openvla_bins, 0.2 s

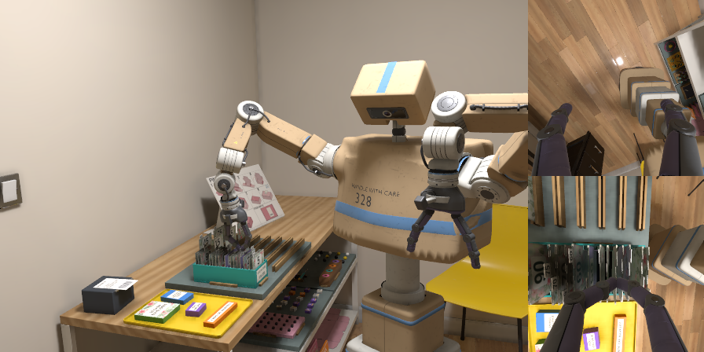R -76 235 1629, 20 93 31, 91 -6 -41, 0, tips 0 -5 144, 0 6 145. L 375 164 1042, 5 98 18, -64 -11 76, 126, tips 0 75 146, 0 -74 147. Base. Camera 659, -5 -98 -18

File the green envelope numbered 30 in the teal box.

128 131 129 128 128 128 0 128 128 128 128 128 128 128 128 128 128 128 128 255 128 128 128 128 128 128 128 128 128
